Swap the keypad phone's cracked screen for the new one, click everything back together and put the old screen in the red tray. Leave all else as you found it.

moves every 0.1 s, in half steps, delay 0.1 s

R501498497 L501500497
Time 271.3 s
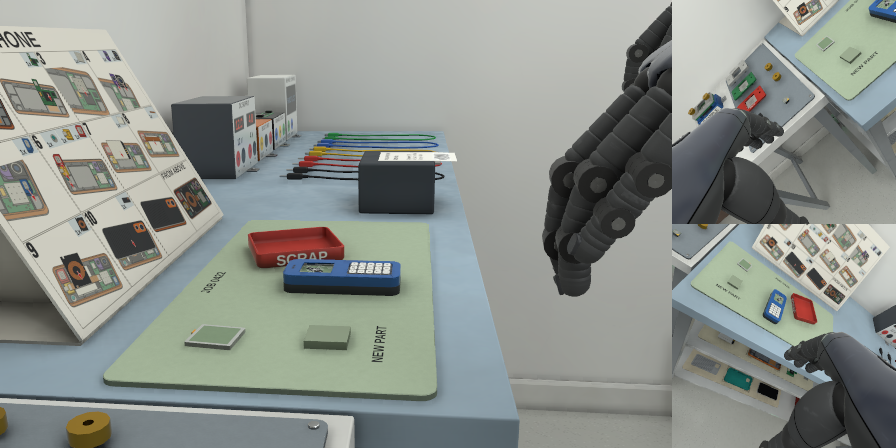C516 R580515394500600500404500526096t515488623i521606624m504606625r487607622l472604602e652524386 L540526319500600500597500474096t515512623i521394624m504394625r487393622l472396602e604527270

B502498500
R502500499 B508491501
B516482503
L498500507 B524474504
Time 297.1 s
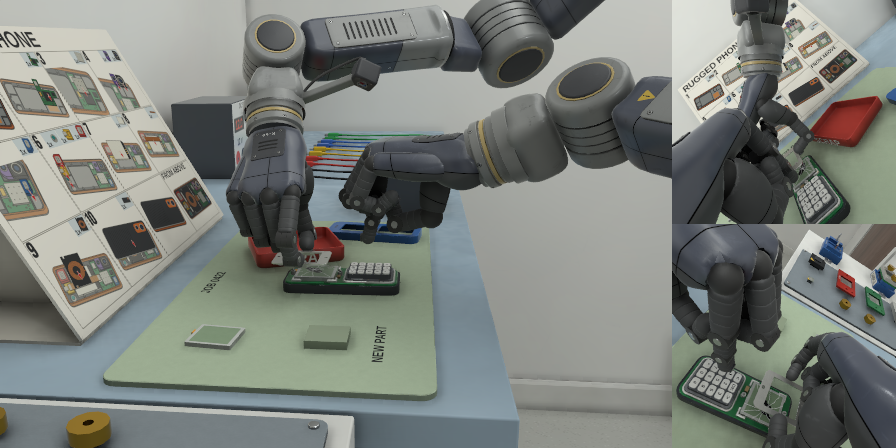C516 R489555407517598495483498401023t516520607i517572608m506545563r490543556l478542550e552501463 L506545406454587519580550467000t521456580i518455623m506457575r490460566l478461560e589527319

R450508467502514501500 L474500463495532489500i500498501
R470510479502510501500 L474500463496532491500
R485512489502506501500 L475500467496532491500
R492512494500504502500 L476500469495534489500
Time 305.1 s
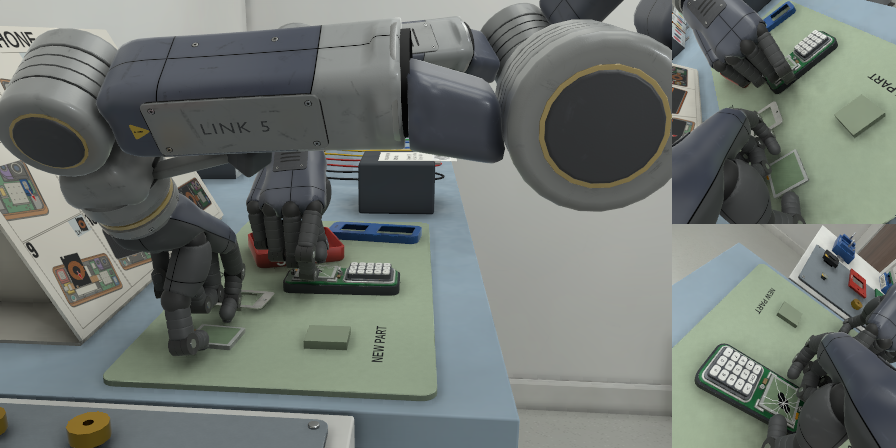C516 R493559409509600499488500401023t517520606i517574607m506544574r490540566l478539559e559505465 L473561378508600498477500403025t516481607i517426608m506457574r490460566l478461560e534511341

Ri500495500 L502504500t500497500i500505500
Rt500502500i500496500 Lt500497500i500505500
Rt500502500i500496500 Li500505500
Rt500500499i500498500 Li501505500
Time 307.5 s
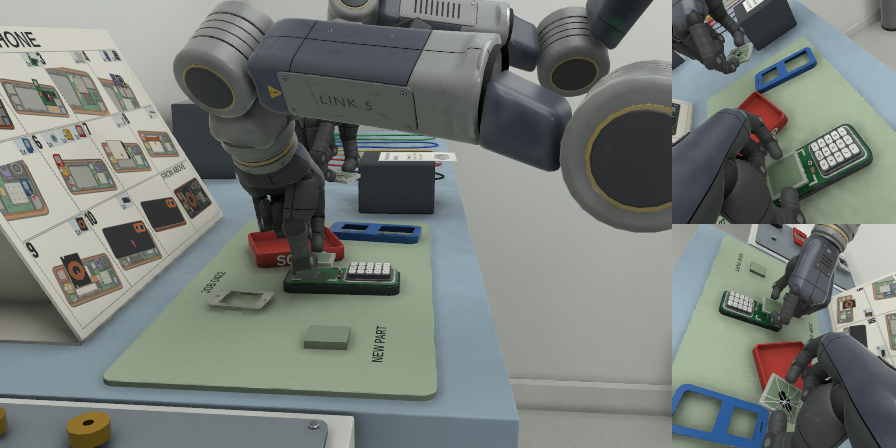C516 R500542453508600496453500412019t517523607i517569608m506545563r490542556l478542551e579506481 L493555409514599498488500401019t517477607i517431608m506455563r490458556l478458551e547517350

R515472583500522500500e525484525
R514478581502520500500
R512488565502516500500
R509494543500512500500
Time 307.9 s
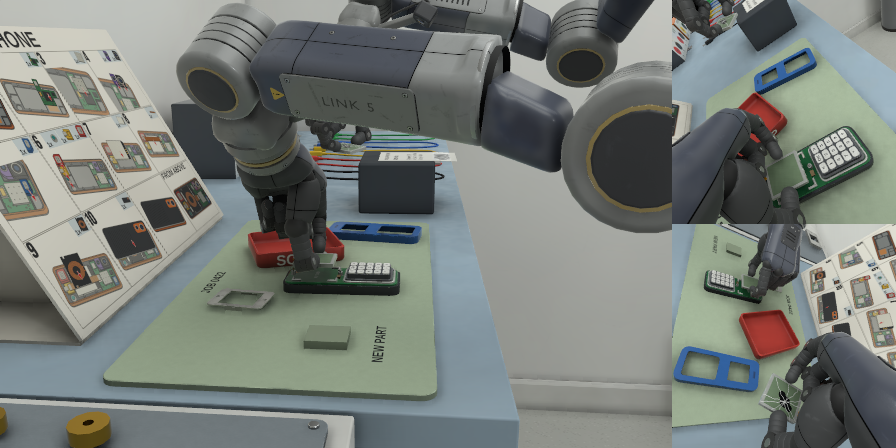C516 R502537472507600495439500421019t517523607i517569608m506545563r490542556l478542551e585503485 L493556409514599498488500401020t517477607i517431608m506455562r490458556l478458551e547517350

R503496520
hold
hold
hold
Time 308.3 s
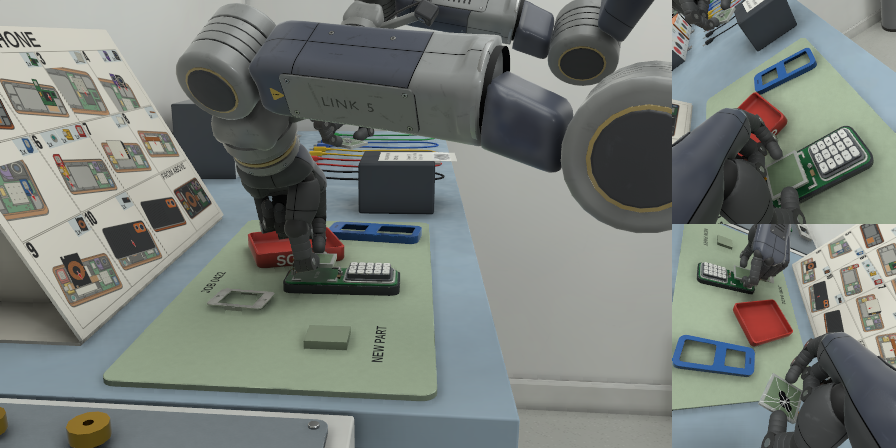C516 R503536476507600494436500423019t517523607i517569608m506545563r490542556l478542551e586503486 L493556409514599498488500401020t517477607i517431608m506455562r490458556l478458551e547517350

hold
hold
R503498497
R503498495
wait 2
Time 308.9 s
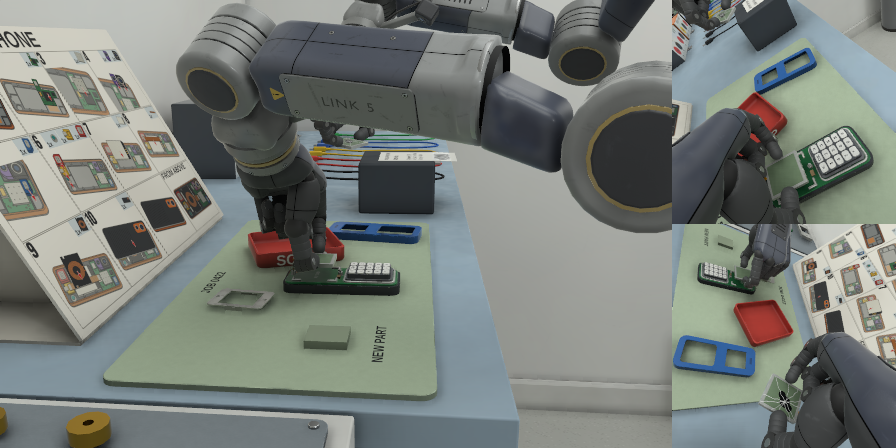C516 R503536476507600494436500423019t517523607i517569608m506545563r490542556l478542551e587503486 L493556409514599498488500401020t517477607i517431608m506455562r490458556l478458551e547517350

hold
L504504499502498500500
L504510499505498497500
L504510499
L501508498
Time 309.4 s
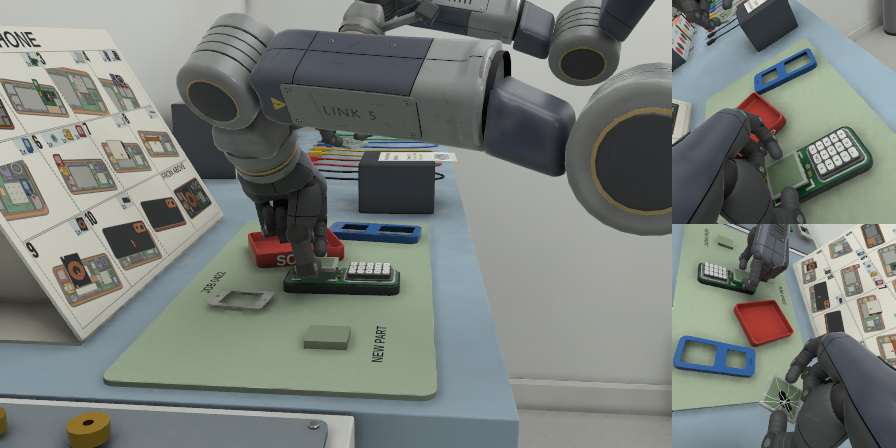C516 R503536475507600494436500423019t517523607i517569608m506545563r490542556l478542551e587503486 L494557409516599500489502401020t517477607i517431608m506455562r490458556l478458551e547517350

L501506498
L501506498
L501504498
L501504498
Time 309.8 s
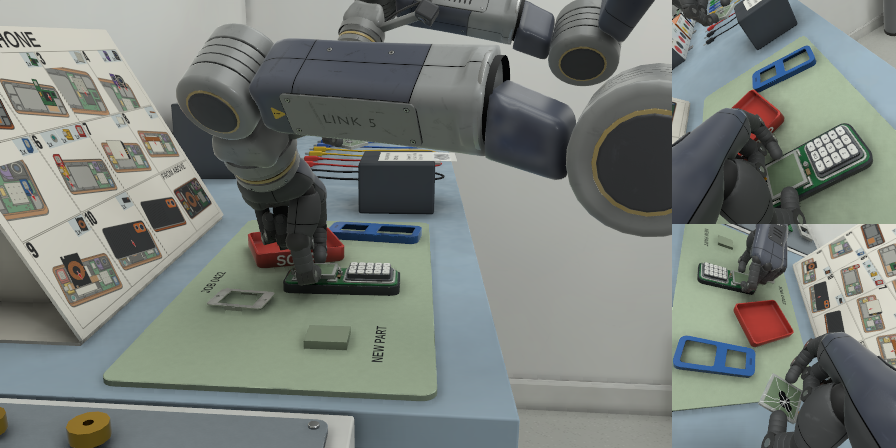C516 R503536475507600494436500423019t517523607i517569608m506545563r490542556l478542551e587503486 L494559409516599501489502401020t517477607i517431608m506455562r490458556l478458551e547518350

hold
hold
Rt498505498r500501500 L501498498t500496498i501506498
L501496498t500499499i500502499
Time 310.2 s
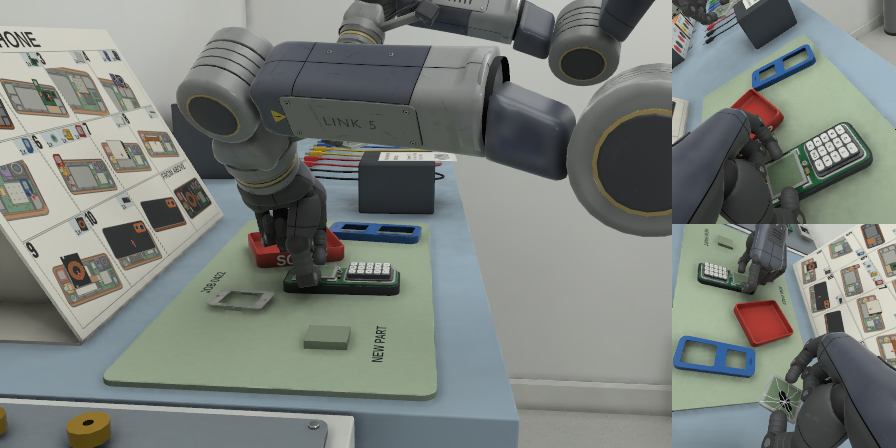C516 R503536475507600494436500423019t517523607i517569608m506545563r490542556l478542551e587503486 L494559409516599501489502401020t517477607i517431608m506455562r490458556l478458551e547518350

L501494498t500501500i500499500
L501490498t500503500i500498500
L503484497t499504500i499496500
L501478498t498509503i498490502m500501504r500500503l500502502
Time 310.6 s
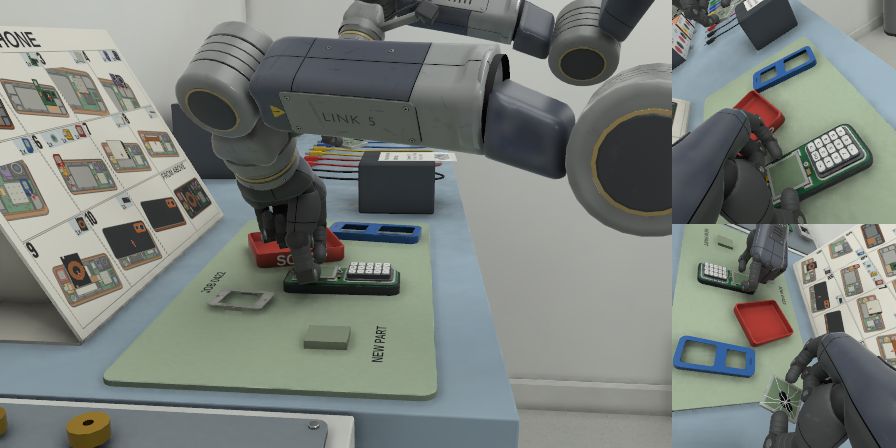C516 R503536475507600494436500423019t516523607i517569608m506545563r490543556l478542551e587503486 L494558409516599501489502401022t517479607i517430608m506455562r490458556l478458551e547518350

L489476490500504502500t498509505i498489505m500502507r500501504l500501503
L475474482499508502500m500502507r500503504l501502505
L458480473499514502500m500501507r500501505l500501503
L448488468499518502500m500500505
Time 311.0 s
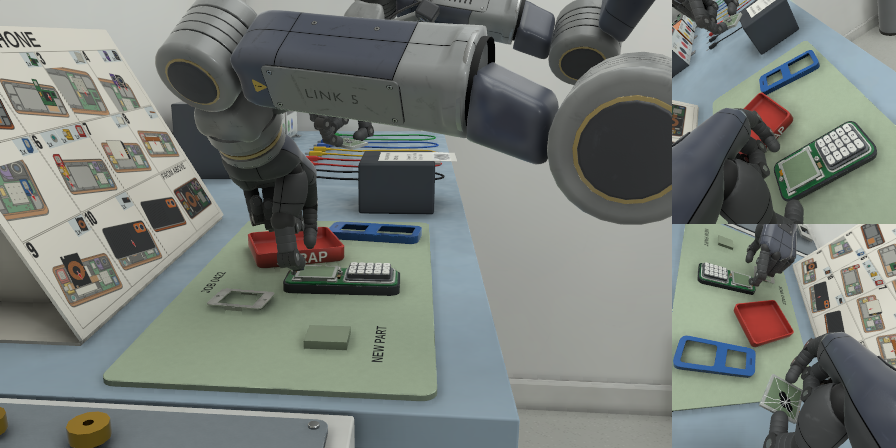C516 R503536475507600494436500423019t516523607i517569608m506545563r490543556l478542551e587503486 L490553407514599499485502401036t515488612i515418613m506457570r490460560l478460555e544516350

L446506464499518502500r500500504l500500502
L450522467499516502500t500499500r500500502
L465528476499510502500r500500502
L482524486500506502500m500500501l501500502
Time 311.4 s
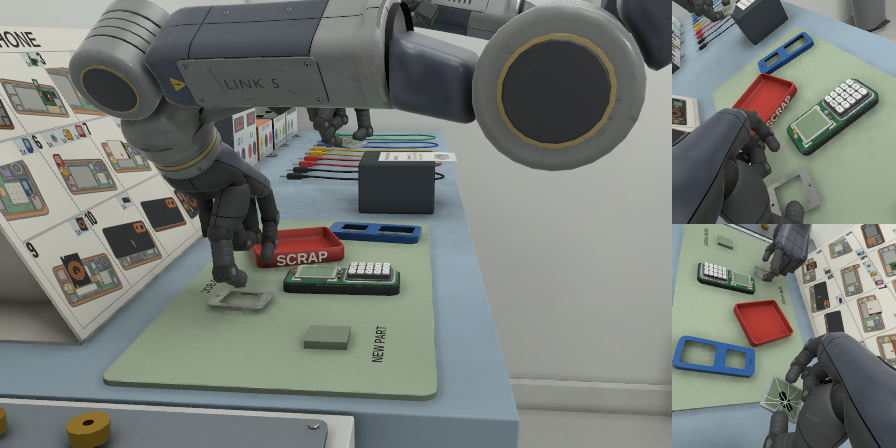C516 R503536475507600494436500423019t516523607i517569608m506545563r490543556l478542551e587503486 L478555400513599497472500404036t515488612i515418613m506457574r490460565l478460557e533508350

L494514493r500500501
hold
L501498498500500502500l500501501
hold
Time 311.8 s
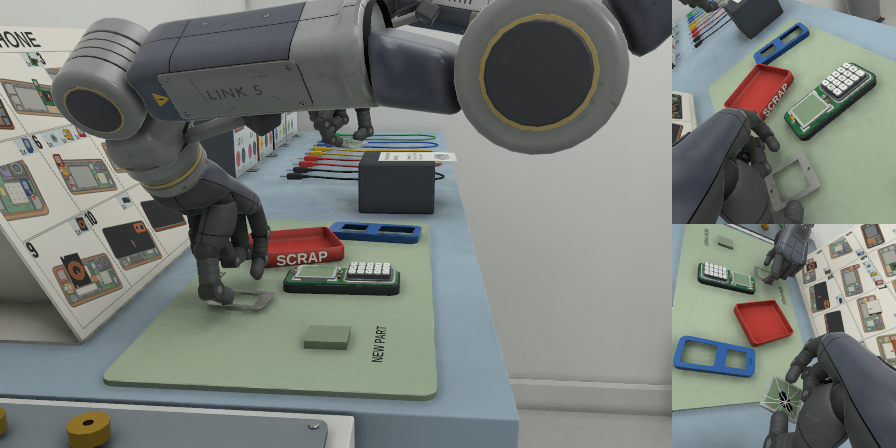C516 R503536475507600494436500423019t516523607i517569608m506545563r490543556l478542551e587503486 L476558399512599497471500404036t515488612i515418613m506457574r490459566l479460559e530505350

L501500498t501496495i501504495
L499510494500494500500i501505495
L498520490500488500500t501496496i501504496
L500520492t501496498i501504498
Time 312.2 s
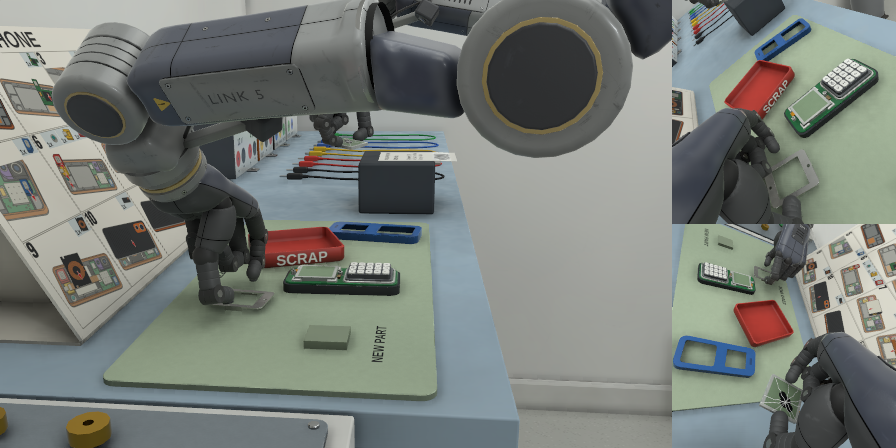C516 R503536475507600494436500423019t516523607i517569608m506545563r490543556l478542551e587503486 L476560399512599497473500404030t516484608i516422608m506457574r490459566l478461560e530506350

L501512496t501495499
L501504498t501495500i501505500
Li500505500
Lt500497500i499500500
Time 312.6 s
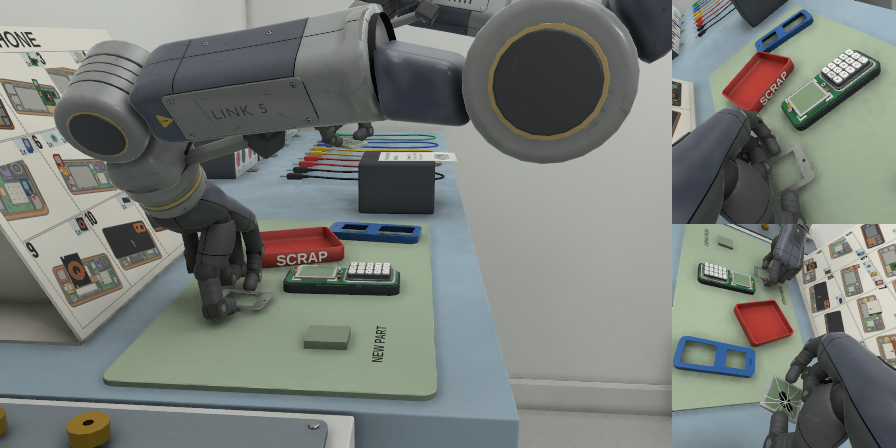C516 R503536475507600494436500423019t516523607i517569608m506545563r490543556l478542551e587503486 L475562398512599497476500403023t517480607i517427607m506457574r490459566l478461560e531506349

L503502497t500499499i500502499m500500499l500500499
Lt500498499i501503499m500500497r500500498l501499498
Lr500500497l501500497
Lt500497499i501505499m500500497r500500497l501500497
Lm500500497r500500497l500500498
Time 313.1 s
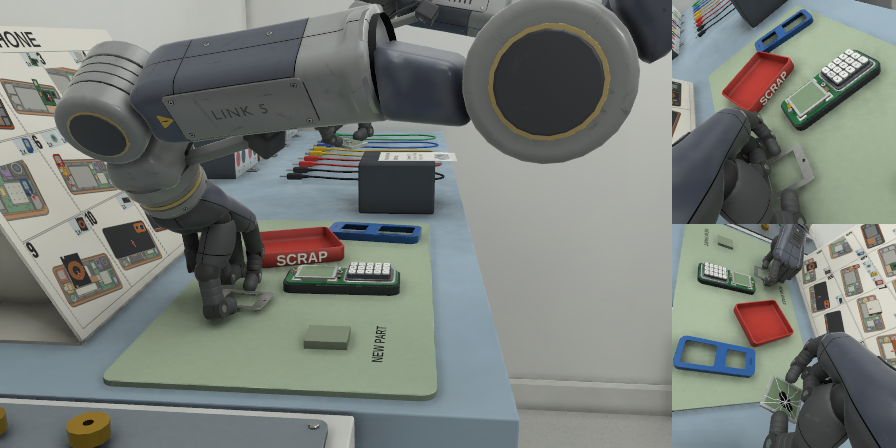C516 R503536475507600494436500423019t516523607i517569608m506545563r490543556l478542551e587503486 L475562398512599497476500403023t517479606i517427607m506457572r490459564l479461558e531506349

Rt501505498 L503494497r500499498l500499498
L504488499
L511474503500498500500t500496499m500500498r500499499
L521464509500496498500
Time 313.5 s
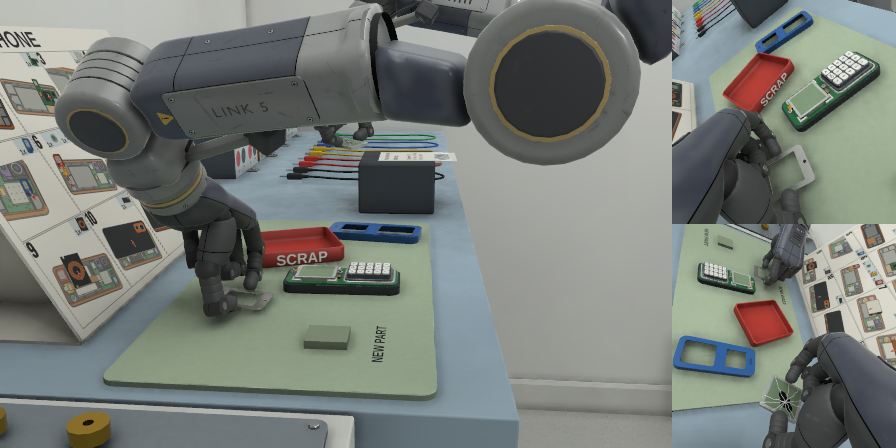C516 R503536475507600494436500423019t517523607i517569608m506545563r490543556l478542551e587503486 L476561398512599497476500403023t517479606i517427607m506457569r490459561l479460555e531507349

L536466520499492496500t500494499i500507499m500499498r500499498l500499498
L550474527499490494500
L558486533499488494500t500492498i501508497m500499498r500499497l500499498
L558498533500488494500t501491498i502509497m500500497l500500498
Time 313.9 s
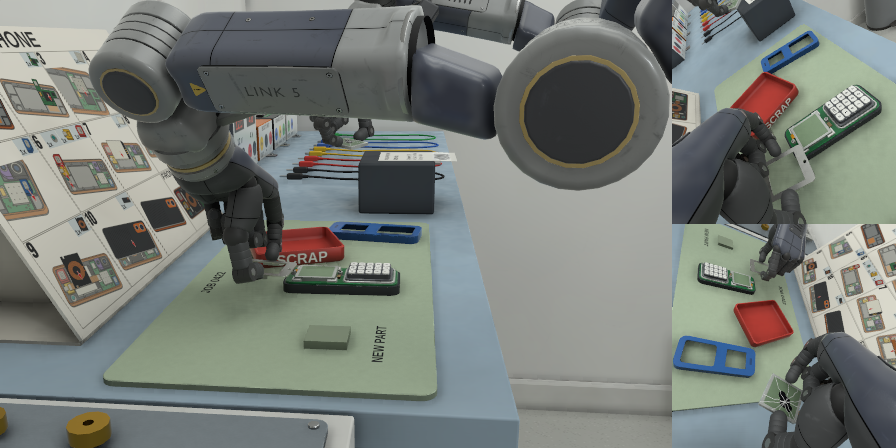C516 R503536475507600494436500423019t517523607i517569608m506545563r490543556l478542551e587503486 L483555402515599497481500402023t517479607i516428608m506456567r490458560l478459554e537511350

L548504525500490494500
L533504516499494496500m500500498r499499498l500500499
L517502508
hold
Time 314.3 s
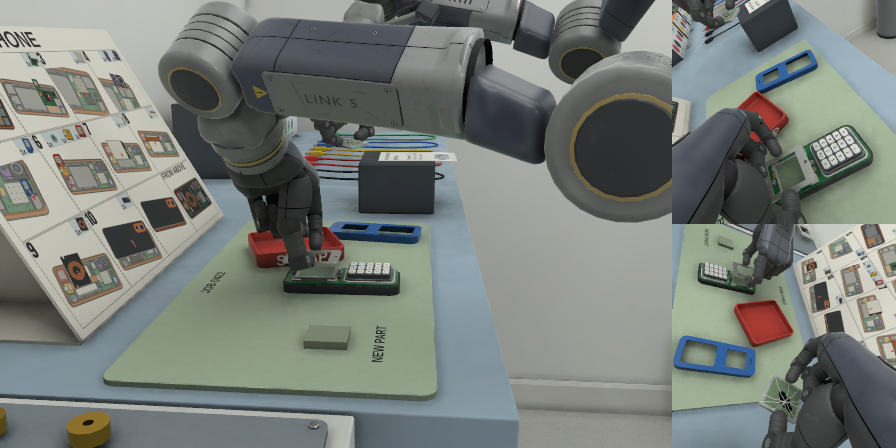C516 R503536475507600494436500423019t517523607i517569608m506545563r490543556l478542551e587503486 L493555409519598498488500401023t517479607i517428608m506456564r490457557l478459552e545516351

L501498498502500500500
hold
hold
L502504500500500502500
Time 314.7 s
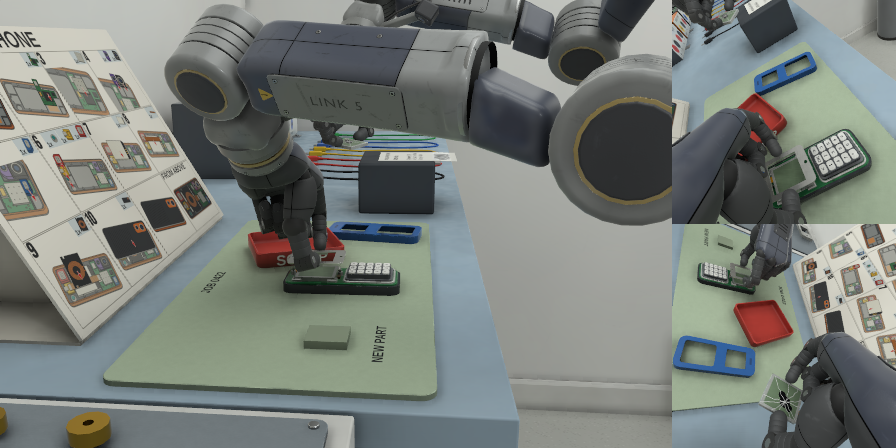C516 R503536475507600494436500423019t517523607i517569608m506545563r490543556l478542551e587503486 L494555409519598498488500401023t517479607i517428608m506455564r489457556l478459551e545516351

L500508500499500504500
L502508500
L501508498
L501508498
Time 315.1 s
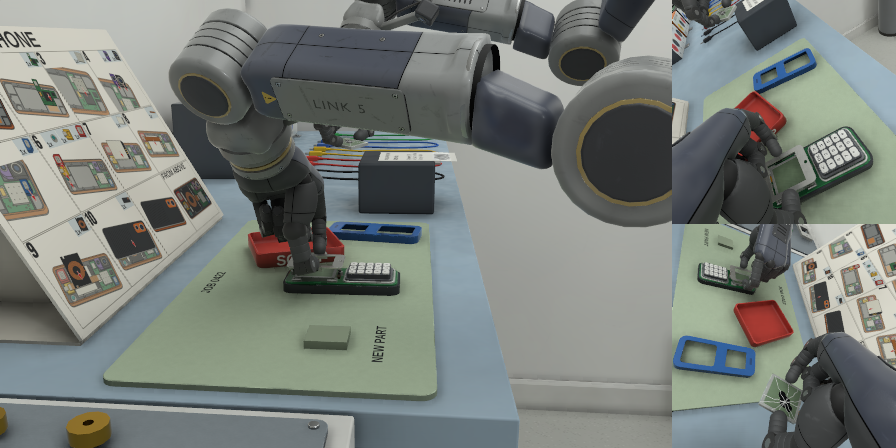C516 R503536475507600494436500423019t517523607i517569608m506545563r490543556l478542551e587503486 L493556409517598498488500401023t517479607i517428608m506455564r489457556l478459551e546516351

L501506498
L501504498
L501502498
hold
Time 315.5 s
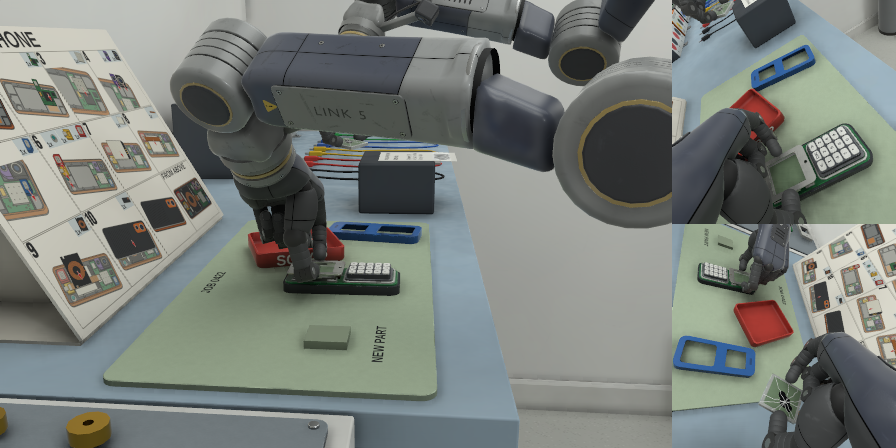C516 R503536475507600494436500423019t517523607i517569608m506545563r490543556l478542551e587503486 L493558409517598498488500401023t517479607i517428608m506455564r489457556l478459551e546516350

L501500498
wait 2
Lt500493498i500507497m500500499
Lt500498499i500502499m500500499
Lt500501500i500499500m500500501
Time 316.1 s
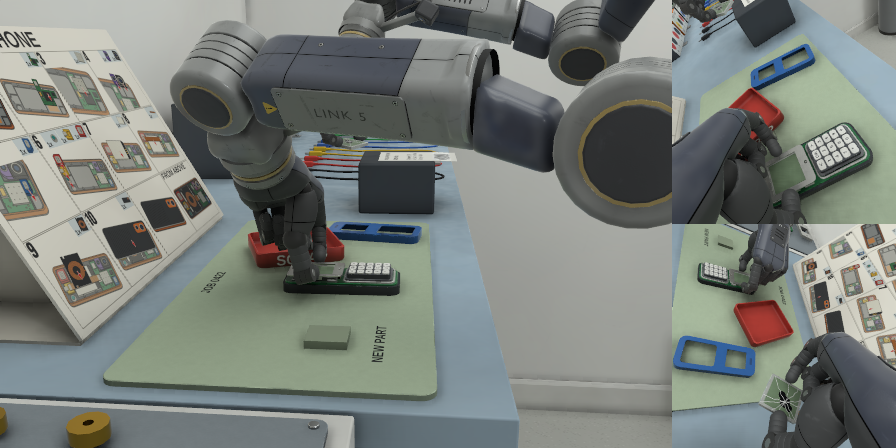C516 R503536475507600494436500423019t517523607i517569608m506545563r490543556l478542551e587503486 L493558409517598498488500401023t517479607i517428608m506455563r489457556l478459551e546516350

Lt500502500i501498500m500500501
Lt499504500i500496500
Lt500502500m500500502r500501502l500500502
Li499498500m500501505r500502504
